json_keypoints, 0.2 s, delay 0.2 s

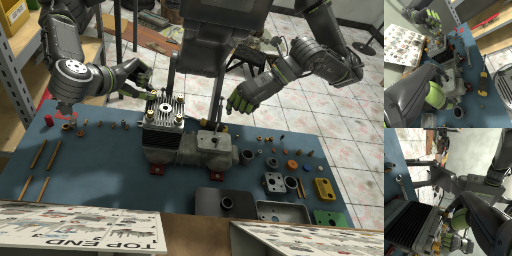R 395 -187 219, -12 83 -54, -99 -11 5, 0, tips 15 37 124, 16 58 126, 7 44 72, -10 40 64, -21 39 58. L 370 73 182, 0 0 -100, -31 95 0, 39, tips 15 -10 124, 15 -84 125, 7 -43 74, -10 -40 66, -21 -39 60. Base. Camera 892 -154 662, -66 13 -74, -1 98 18
{"right": {"points": [409.3, -286.3, 284.6, 405.1, -185.5, 219.0, 385.2, -187.7, 220.0], "thumb": [15.3, 36.9, 123.7], "index": [16.2, 57.6, 126.4], "middle": [6.6, 43.8, 71.9], "ring": [-9.8, 40.2, 63.7], "little": [-21.1, 39.1, 57.7]}, "left": {"points": [370.8, 72.8, 301.9, 361.0, 101.1, 182.0, 379.5, 44.8, 181.9], "thumb": [14.8, -9.6, 124.1], "index": [15.1, -84.3, 125.2], "middle": [6.6, -43.4, 74.4], "ring": [-9.8, -40.1, 66.1], "little": [-21.3, -39.3, 59.8]}, "base": [0.0, 0.0, 0.000]}

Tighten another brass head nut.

{"right": {"points": [396.8, -287.1, 284.7, 405.6, -186.6, 219.0, 385.6, -186.1, 220.1], "thumb": [24.2, 87.0, 86.0], "index": [31.7, 1.1, 73.8], "middle": [6.6, 43.8, 68.1], "ring": [-9.8, 40.2, 59.0], "little": [-20.0, 39.6, 54.9]}, "left": {"points": [371.9, 72.8, 301.5, 362.0, 101.2, 181.7, 380.4, 44.9, 181.4], "thumb": [14.8, -8.8, 124.8], "index": [15.2, -84.5, 125.2], "middle": [6.6, -43.3, 73.6], "ring": [-9.9, -40.1, 65.2], "little": [-21.1, -39.3, 59.8]}, "base": [0.1, 0.0, 0.000]}
